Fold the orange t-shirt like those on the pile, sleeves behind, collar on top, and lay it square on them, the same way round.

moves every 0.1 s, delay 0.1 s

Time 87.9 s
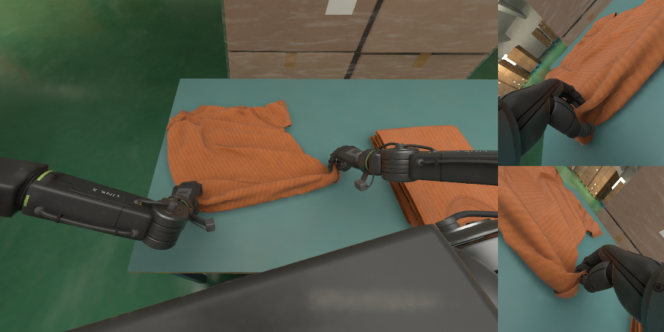C558 R566639336496600507451491586000t507544600i519544605m502550607r490540603l477542592e623549277 L465639310500600509500509400039t513487604i517435605m503435605r489434602l477433592e400558283 E485558

hold
hold
hold
L499492499t500501500i500498500m500498500r500498500l500499500
L498484499t500502500m500497500l500498500
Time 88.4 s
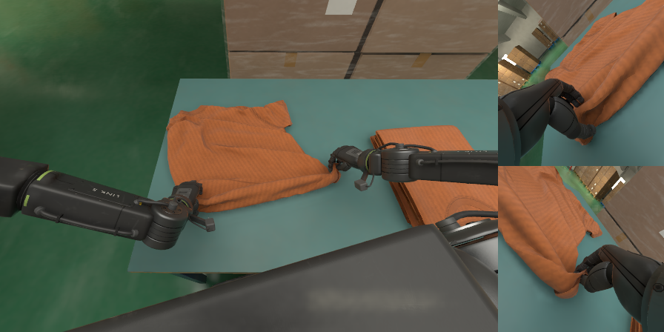C558 R566639336496600507451491586000t507544600i519544605m502550607r490540603l477542592e623549277 L465639310500600509500509400044t513489604i517432605m503432605r489432602l477430592e400558283 E485558

L496472499t500504500i500496500m500496500r500496500l500497500
L493465499499500501500t500502500i500498500m501498500r500498500e491471495
Re500500500 L490461501499501501500t500504500i500497500m501497500r500496500l501498500e488464491
L488461502498503501500t500502500m500498500r500498500e485460487
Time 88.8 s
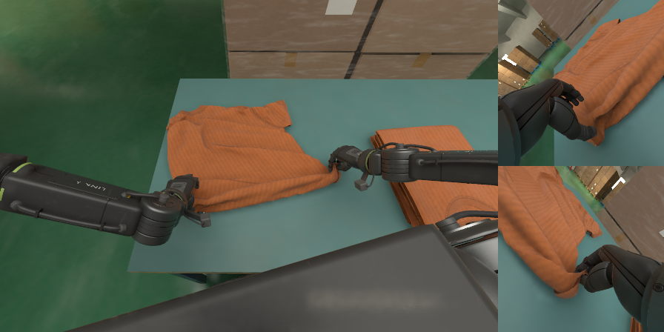C558 R566639336496600507450491586000t507544600i519544605m502550607r490540603l477542592e623548277 L464629310500600509500509400051t513492604i517429605m503429605r489428602l476426592e397553282 E485558

L485462504497505500500t500503500i500497500m500497500r500497500l500498499
L482464506496508500500
L478465510495509500500t500502500i500498500m500498500l500498499e476469466
L476466512495509500500t500502500i500498500m500498500r500498500l500496499e476479463
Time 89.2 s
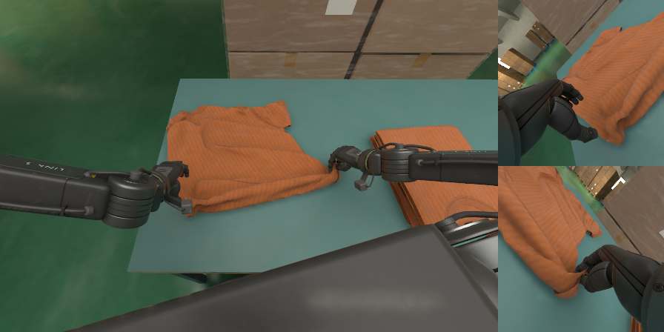C558 R566639336495600507450491586000t507544600i519544605m502550607r490540603l477542592e623549277 L458617311500600505493505400057t513495604i517426605m504426605r489425602l477426592e392540276 E485558

L477472512496508500500e480486467
L481478509497506500500e485493474
L488487506e491497485
L495494502499502500500
